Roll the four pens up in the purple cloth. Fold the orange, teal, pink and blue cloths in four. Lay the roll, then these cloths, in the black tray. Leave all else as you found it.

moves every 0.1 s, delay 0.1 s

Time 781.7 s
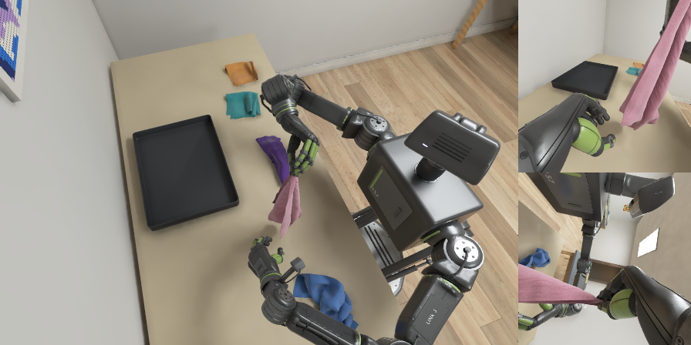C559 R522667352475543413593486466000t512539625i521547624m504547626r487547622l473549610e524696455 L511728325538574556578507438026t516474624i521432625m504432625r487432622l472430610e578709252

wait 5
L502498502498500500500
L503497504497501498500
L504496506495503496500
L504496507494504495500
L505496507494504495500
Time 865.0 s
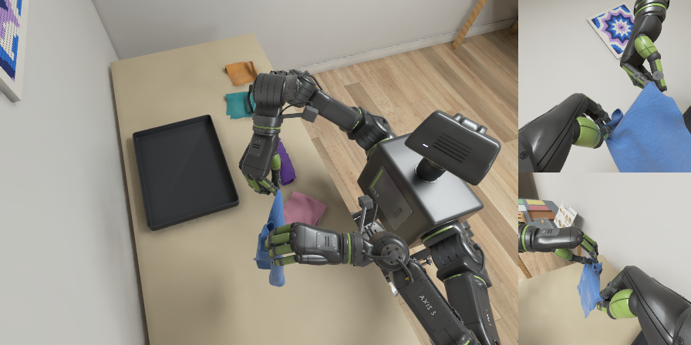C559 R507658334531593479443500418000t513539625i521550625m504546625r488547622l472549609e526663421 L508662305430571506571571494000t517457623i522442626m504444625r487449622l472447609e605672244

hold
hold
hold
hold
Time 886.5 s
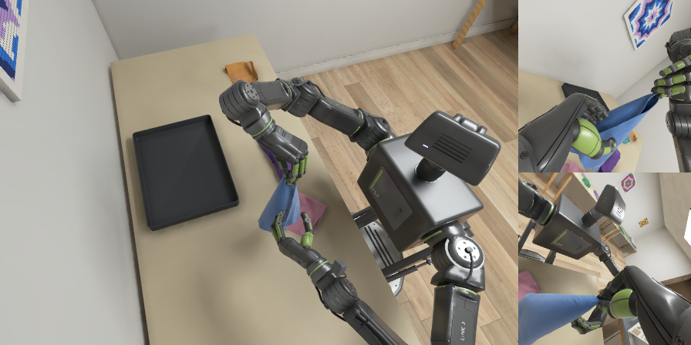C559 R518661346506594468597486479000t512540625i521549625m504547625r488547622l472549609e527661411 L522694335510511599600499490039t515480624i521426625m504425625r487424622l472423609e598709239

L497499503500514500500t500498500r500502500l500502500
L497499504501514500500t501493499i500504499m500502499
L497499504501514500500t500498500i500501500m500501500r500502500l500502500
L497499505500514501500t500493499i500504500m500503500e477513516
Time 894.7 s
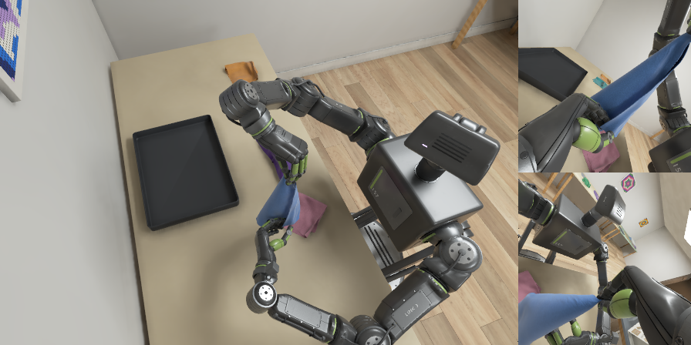C559 R518661346506594467597486479000t512540625i521549625m504547625r488547622l472549609e527661411 L519718338572526564567500426009t515466624i521441625m504443625r487443622l472441610e570726265

Lt500499500i500504500m500505500r500506500l501506500
Lt500502500i500504500m500505500r500506500l501506500
Li500504500m500505500r500506500l500506500
Li500504500m500505500r500505500
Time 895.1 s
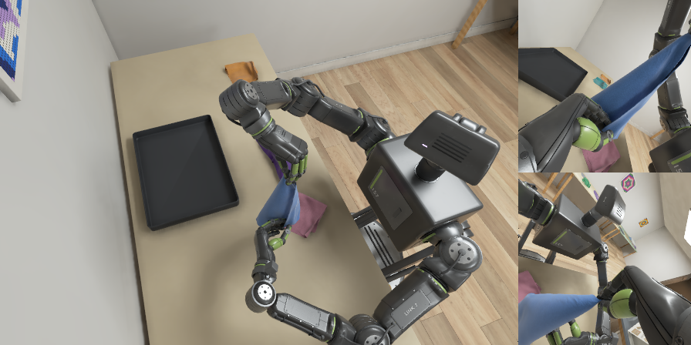C559 R518661346506594467597486479000t512540625i521549625m504547625r488547622l472549609e527661411 L519718338572526564567500426004t515466624i521445625m504449625r487449622l472448610e569726265

Li500504500m500504500
Li500505500
Li500505499
Lt500498500i500502499
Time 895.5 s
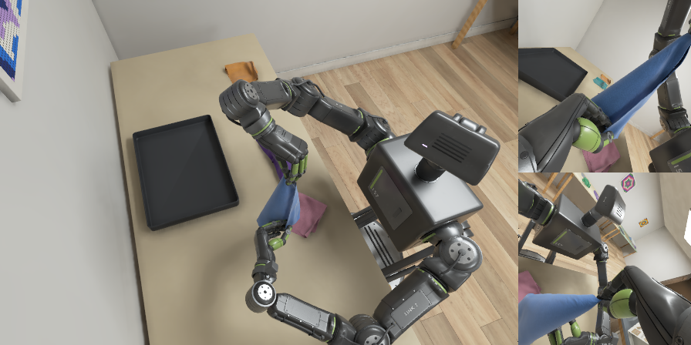C559 R518661346506594467597486479000t512540625i521549625m504547625r488547622l472549609e527661411 L519718338572526564567500426001t515467624i521450625m504453626r487453622l472451610e569726265

Lt501492498i500503499m500502499
Lt502485496i499505498m501504498
Lt502482494i499508497m501505497
hold
hold
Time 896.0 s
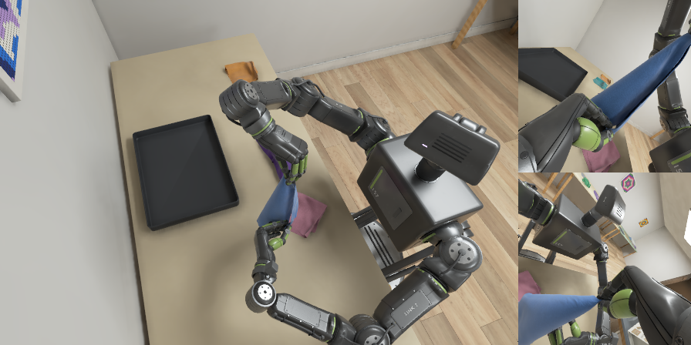C559 R518661346506594467597486479000t512540625i521549625m504547625r488547622l472549609e527661411 L519718338572526564567500426000t515465624i521451625m504454625r487453622l472451610e569726265

hold
Lt502483494i499509496
hold
hold
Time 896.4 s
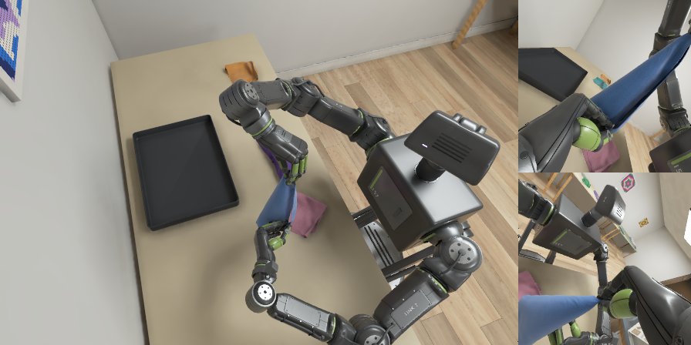C559 R518661346506594467597486479000t512540625i521549625m504547625r488547622l472549609e527661411 L519718338572526564567500426000t515464624i520450625m504454625r487453622l472451610e569726265

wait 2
L501498500
R500500500500503500500 L502497497499499502500
R499501500501508500500 L503496492499498503500
R499502500502513500500e495506512 L503495487498496504500
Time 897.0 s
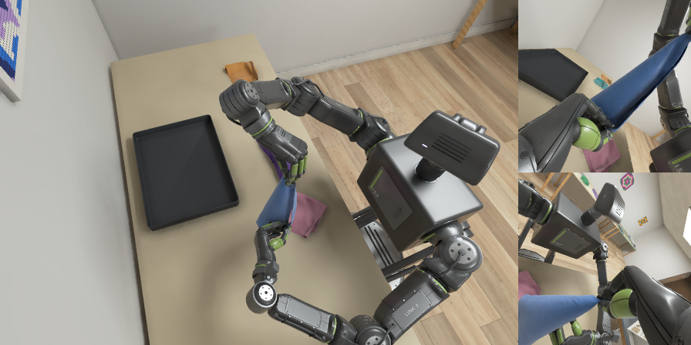C559 R517661346505595468595486473000t512540625i521549625m504547625r488547622l472549609e526661413 L519718337571528565568501426000t515464624i520450625m504454625r487453622l472451610e570726264

R498503500503516499500 L503493483497495504500
R496504500503517499500e495509513 L504492482496494505500
R496504500503517499500 L503492482496494505500
R496504500502517498500 L503492483496494505500
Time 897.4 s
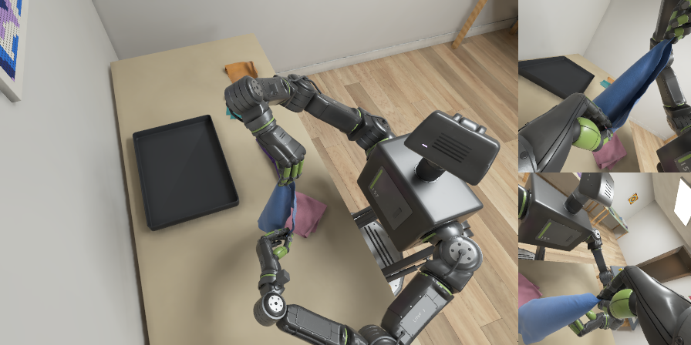C559 R515663346499596472586486450000t512540625i521549625m504547625r488547622l472549609e525664419 L520715329563536569574502432000t515464624i520450625m504454625r487453622l472451610e575723257

R495504500502518498500 L502491484495494505500
R494504500502518499500 L501491484495494505500
R494504500502517499500 L501491485495493505500
R494504500501517498500 L501491485494493505500
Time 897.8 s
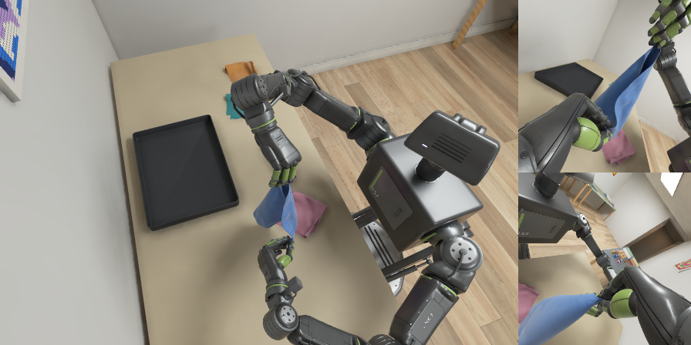C559 R512665346495597475571486431000t512540625i521549625m504547625r488547622l472549609e525665424 L519713323554544572579503439000t515464624i520450625m504454625r487453622l472451610e579721253

R493504500501518498500 L500491485494493505500
R492505500501518498500 L499490486494492506500
R492505499501517498500 L498490486493492506500e511486490
R491505500501517498500 L498489487492492505500
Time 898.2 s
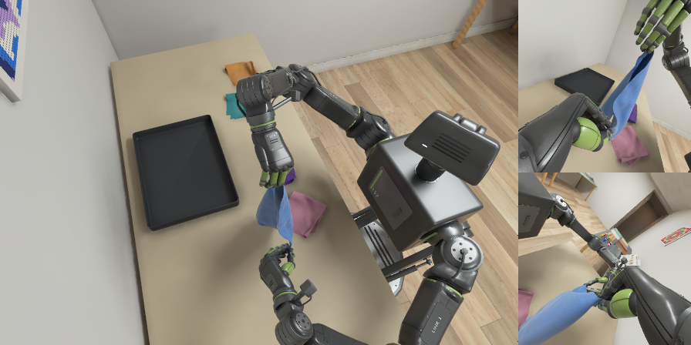C559 R508668346492597479550486415000t512540625i521549625m504547625r488547622l472549609e526665430 L518710317541555573585505448000t515463624i520450625m504454625r487453622l472451610e584717248

R490506500501518498500 L498489487492491505500
R490506500501518498500 L497490487491491506500
R490505500501517497500 L496489487491491506500
R490505500501517497500 L496489488491490505500
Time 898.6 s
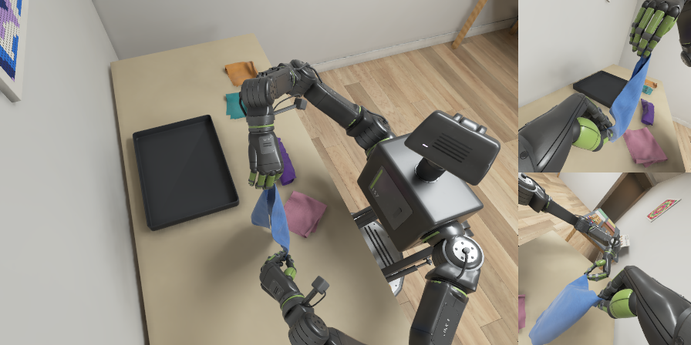C559 R504671346490598483525486404000t512541625i521549625m504547625r488547622l472549609e527665435 L516706310527567569591506459000t515463624i520449625m504454625r487453622l472451610e589711244

R489507500501517498500 L496489489491490504500
R489507499500517498500 L495489489491491504500
R489506499500518497500 L494490490490491504500
R489506499500518497500 L494490491490491503500
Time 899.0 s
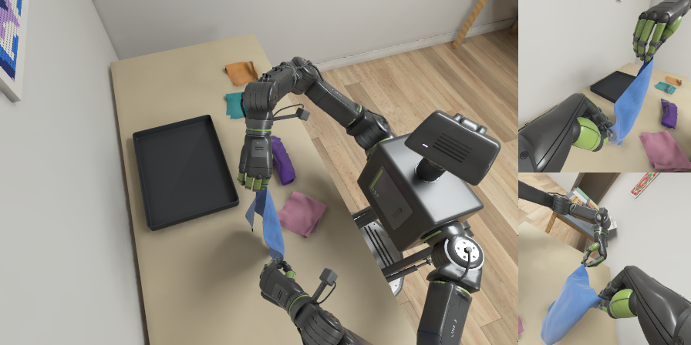C559 R498674346491599487496486401000t512541625i521549625m504547625r488547622l472549609e528664438 L512702304511578561596508473000t515463624i520449625m504454625r487453622l472451610e592703242

R489507499500517498500 L495490491491491503500
R489507499500517498500 L494491491491491503500
R489507499499518498500e505493501 L493491492490491502500
R488507498499518498500e506492500 L493490493490491502500
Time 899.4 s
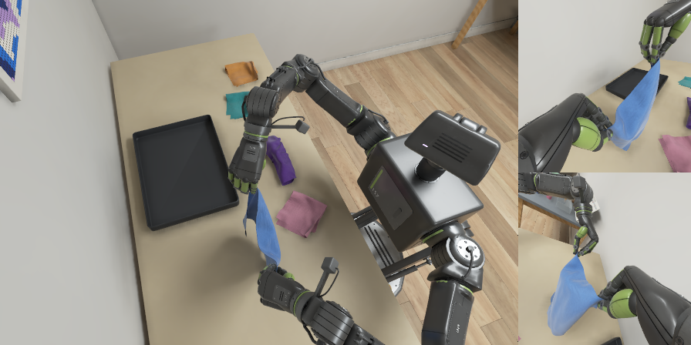C559 R492678345491599488469486406000t512541625i521549625m504547625r488547622l472549609e530662439 L509698300500587550598509485000t515463624i520449625m504455625r487453622l472451610e592697243

R488508499499517498500 L493491493490491502500
R488508498499517498500 L492491493489491502500
R489508498499517498500 L492492493489491501500
R489508498499518499500 L492491494489490501500
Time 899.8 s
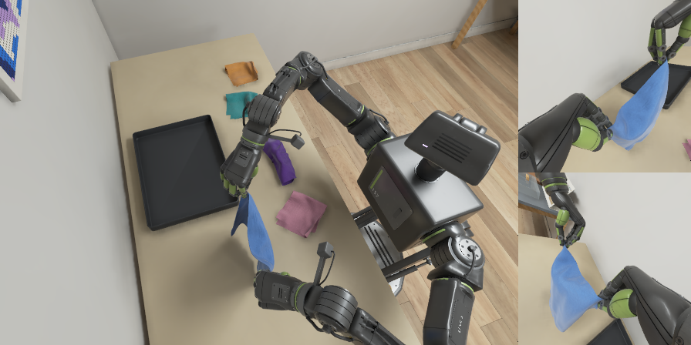C559 R487681344491599489448486416000t513541625i521549625m504547625r488547622l472549609e531661438 L505696296492593537599510496000t515463624i520449625m504455625r487453622l472451610e591693244

R488509498499518499500 L492492494489490501500
R488509498498517499500e504492492 L491491494489491501500e492482508
R488509498498517498500 L490492494489491500500e493481510
R488509498498518498500 L490492495489490500500
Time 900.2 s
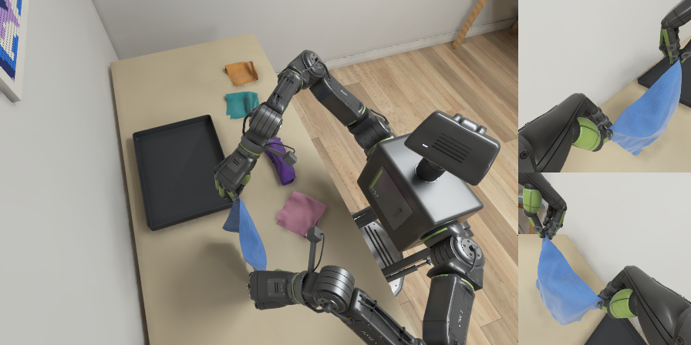C559 R481685343491599489428486432000t513541625i521549625m504547625r488547622l472549609e532658436 L500693292487597520599512508000t515463624i520449625m504455625r487453622l472451610e589686247

R487509498499517499500 L490493496489490500500
R490507498499514499500 L492494497491492500500
R493504499499510499500 L494495498494495500500
R497502500499505500500 L498496499497497500500
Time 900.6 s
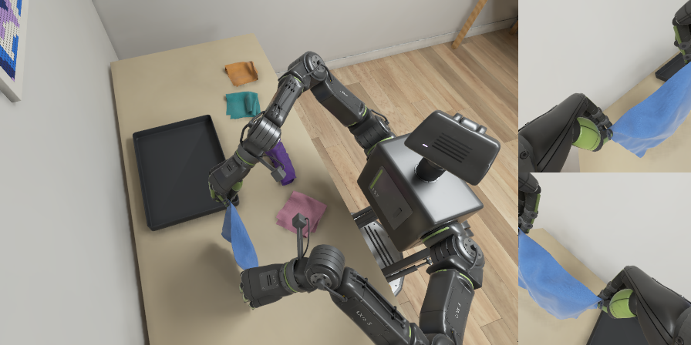C559 R476689342491599489414486451000t513541625i521549625m504547625r488547622l472549609e533655431 L496690290485599504597514519000t515463624i520449625m504455625r487453622l472451610e585679252

R500500500
L501499500499500500500
hold
hold
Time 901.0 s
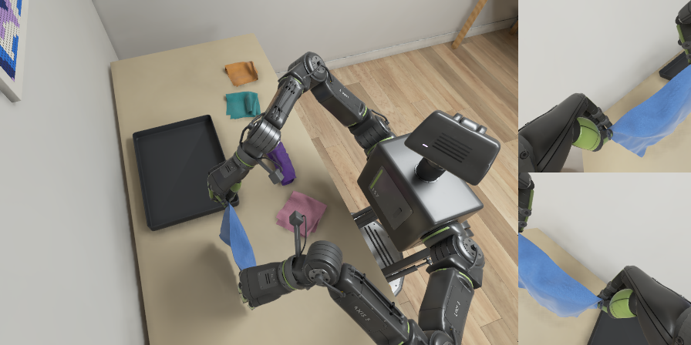C559 R475689342490599489413486454000t513541625i521549625m504547625r488547622l472549609e533655430 L495690289485599502597514520000t515463624i520449625m504455625r487453622l472451610e584678253

hold
hold
hold
hold
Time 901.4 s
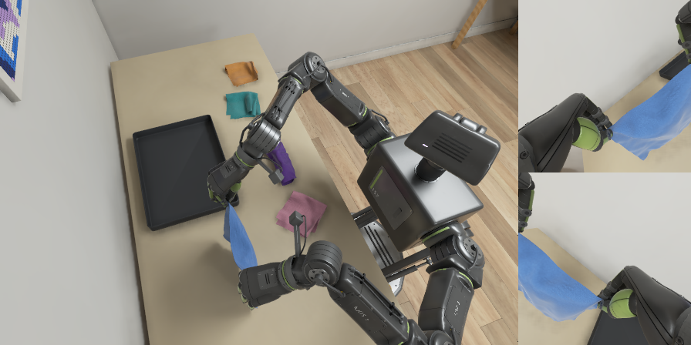C559 R475689342490599489413486453000t513541625i521549625m504547625r488547622l472549609e533655430 L495690289485599502597514520000t515463624i520449625m504455625r487453622l472451610e584678253

hold
hold
hold
hold
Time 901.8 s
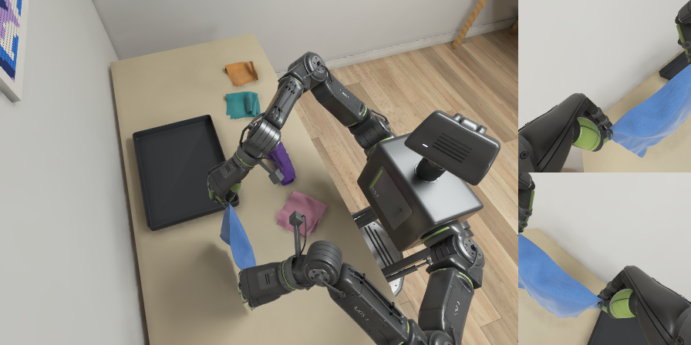C559 R475689342490599489413486453000t513541625i521549625m504547625r488547622l472549609e533655430 L495690289485599502597514520000t515463624i520449625m504455625r487453622l472451610e584678253

L501499501
hold
hold
hold
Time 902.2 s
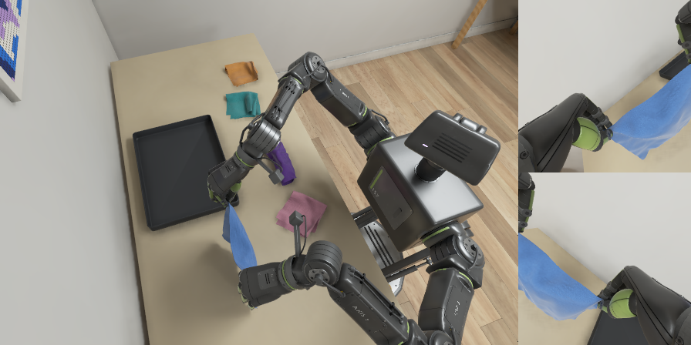C559 R475689342490599489413486453000t513541625i521549625m504547625r488547622l472549609e533655430 L495690290485599502597514520000t515463624i520449625m504455625r487453622l472451610e584678254

hold
hold
hold
hold
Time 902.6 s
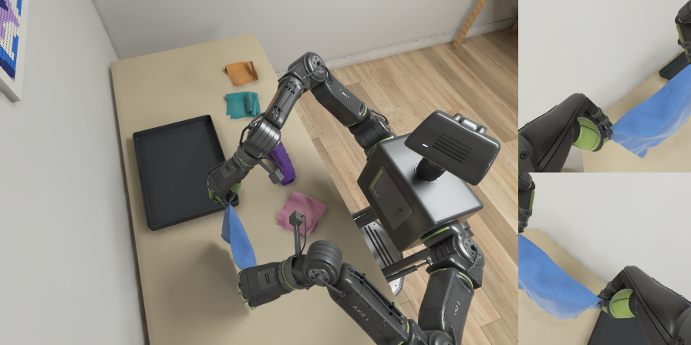C559 R475689342490599489413486453000t513541625i521549625m504547625r488547622l472549609e533655430 L495690290485599502597514520000t515463624i520449625m504455625r487453622l472451610e584678253

hold
R498499499 L497499499
R493499498 L493499496
R487499496 L488499494
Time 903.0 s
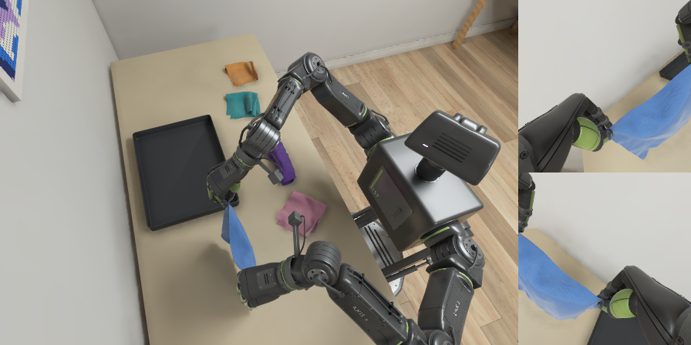C559 R475689342490599489413486453000t513541625i521549625m504547625r488547622l472549609e533655430 L494690289485599502597514520000t515463624i520449625m504455625r487453622l472451610e583678254

R484499495 L485499493
R482499495 L484499492
R482498495 L484498492
R483498495e496503484 L484497492
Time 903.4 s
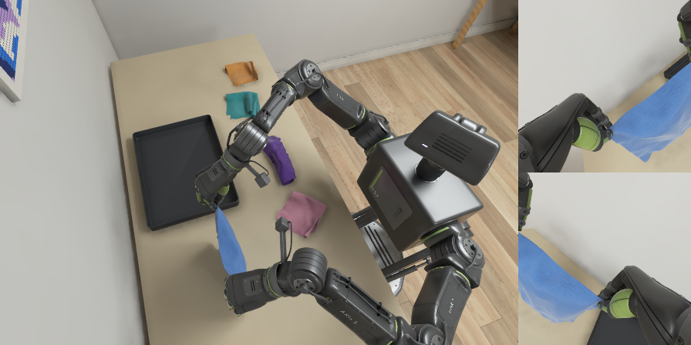C559 R466689339490599489413486453000t513541625i521549625m504547625r488547622l472549609e529658423 L486690285486599502597514520000t515463624i520449625m504455625r487453622l472451610e579678257

R483498495 L484498492
R482498495 L484499492
R483499495500501500500 L484498493
R486499496 L487498494
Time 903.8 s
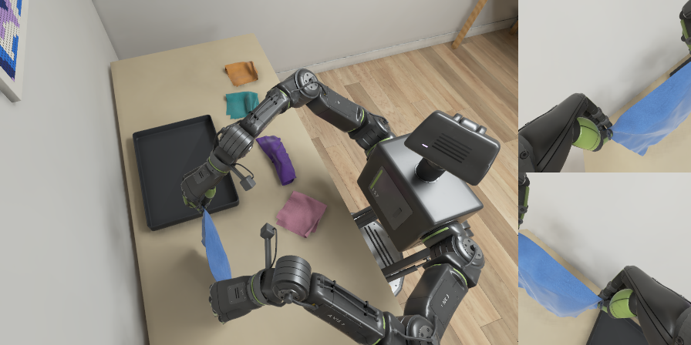C559 R458689337490599489412486454000t513541625i521549625m504547625r488547622l472549609e527660416 L479689282486599502597514520000t515463624i520449625m504455625r487453622l472451610e574678262

R491498497 L492499496
R496498499 L497499498
hold
hold
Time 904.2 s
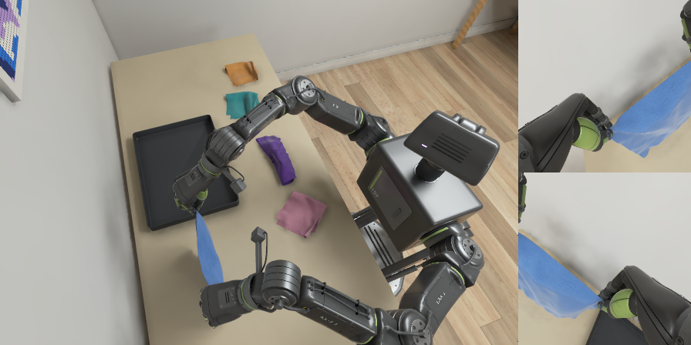C559 R455689336490599489412486454000t513541625i521549625m504547625r488547622l472549609e526661414 L476689280485599502597514520000t515463624i520449625m504455625r487453622l472451610e573678264

hold
hold
hold
hold
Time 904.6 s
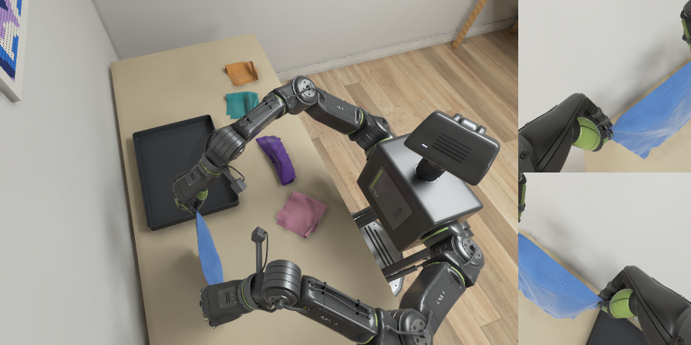C559 R455689336490599489412486454000t513541625i521549625m504547625r488547622l472549609e526661414 L476689281485599502597514520000t515463624i520449625m504455625r487453622l472451610e573678264

hold
hold
hold
hold
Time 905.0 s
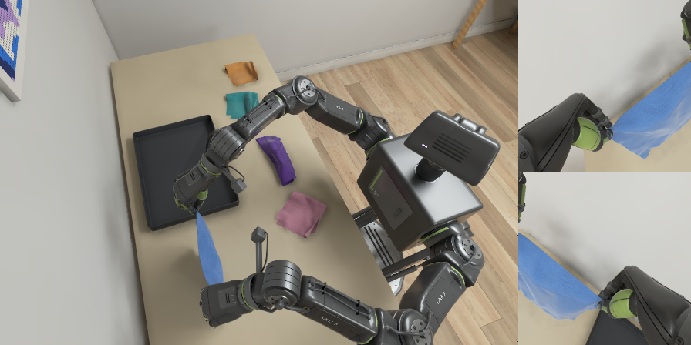C559 R455689336490599489412486454000t513541625i521549625m504547625r488547622l472549609e526661414 L476689281485599502597514520000t515463624i520449625m504455625r487453622l472451610e573678264

hold
hold
hold
hold
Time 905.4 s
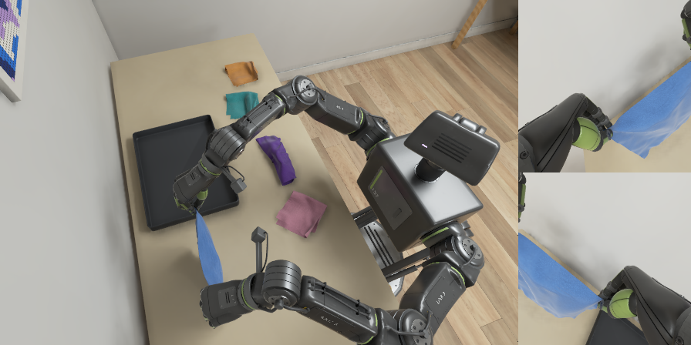C559 R455689336490599489412486454000t513541625i521549625m504547625r488547622l472549609e526661414 L476689280485599502597514520000t515463624i520449625m504455625r487453622l472451610e573678264

hold
hold
hold
hold
R504502502500500501500 L504502501500500501500
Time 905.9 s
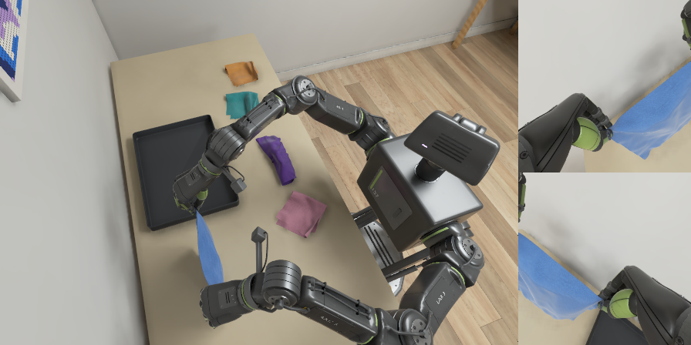C559 R455689336490599489412486454000t513541625i521549625m504547625r488547622l472549609e526661414 L476689280485599502597514520000t515463624i520449625m504455625r487453622l472451610e573678264

R509506503499500502500 L508506501500500502500
R514510505499500502500 L514510502500500502500
R517512507499500502500 L518512504499500503500e514507482
R519513507499500502500 L519513506e516506483
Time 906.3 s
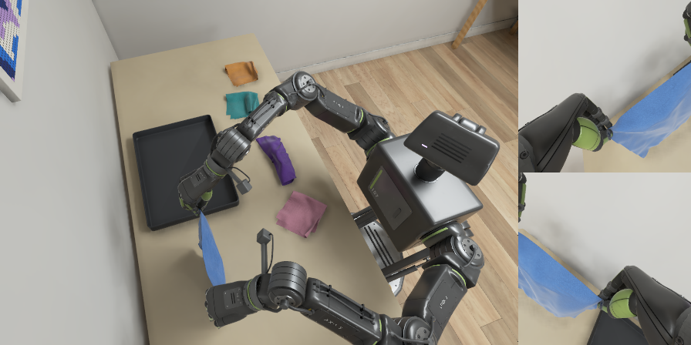C559 R458692337488599488413484454000t513541625i521549625m504547625r488547622l472549609e527661419 L479692281483599502597516520000t515463624i520449625m504455625r487453622l472451610e576681259

R520512507499500502500 L520512508500500502500
R521511507499500502500e507494517 L520511508500500502500
R520512508499500501500e507494516 L519512507
R520512508499499501500 L519512507500500501500
